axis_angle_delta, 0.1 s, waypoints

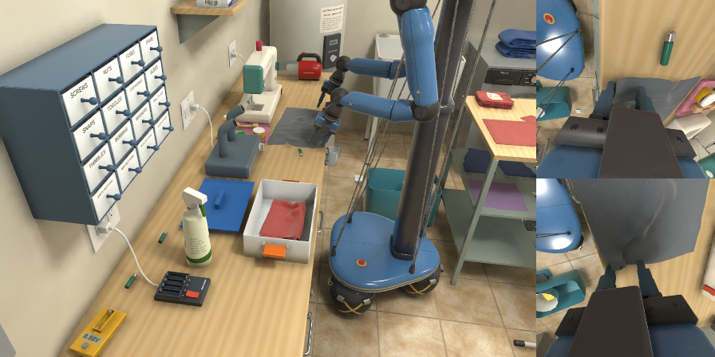R 340 -238 27, 34 9 -94, 94 0 34, 40. L 337 119 26, 33 -8 -94, 94 0 34, 40. Base. Camera 252 1697 884, 15 -82 -55, -98 -18 0

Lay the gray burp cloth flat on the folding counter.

right position: -0.5 0.0 2.2; rotation: -0.71 -0.68 -0.20 0.5; gripper: 4.4
left position: -0.4 0.0 2.3; rotation: 0.03 -0.97 0.25 0.4; gripper: 4.4
base: 0.0 0.0 0.0
